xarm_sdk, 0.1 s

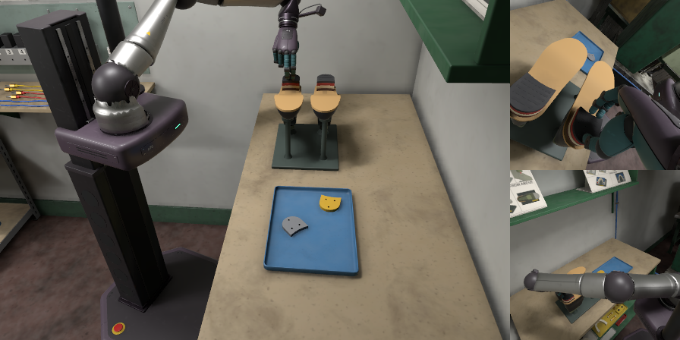R 340 476 1048, 0 -1 -100, 29 -96 1, 34, tips 15 24 124, 24 74 125, 6 74 125, -9 40 63, -21 39 57. Base. Camera 813 -661 1576, -39 70 -60, 89 45 -6
arm.set_servo_cartesian([340.4, 475.7, 1048.1, 179.6, 0.1, 17.1])
arm.set_gripper_position(305)
arm.move_thumb(15.1, 24.1, 123.8)
arm.move_index(23.6, 73.5, 125.0)
arm.move_middle(6.3, 73.6, 124.8)
arm.move_ring(-9.5, 39.7, 63.2)
arm.move_little(-21.2, 39.3, 57.0)
base.move(0.0, 0.0, 0.0)

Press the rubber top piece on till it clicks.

arm.set_servo_cartesian([340.3, 475.1, 1048.3, 179.6, 0.1, 17.1])
arm.set_gripper_position(575)
arm.move_thumb(14.7, 6.5, 124.5)
arm.move_index(23.6, 86.9, 125.1)
arm.move_middle(6.3, 86.5, 125.0)
arm.move_ring(-9.5, 39.7, 65.2)
arm.move_little(-21.1, 39.3, 59.7)
base.move(0.0, -0.2, 0.0)
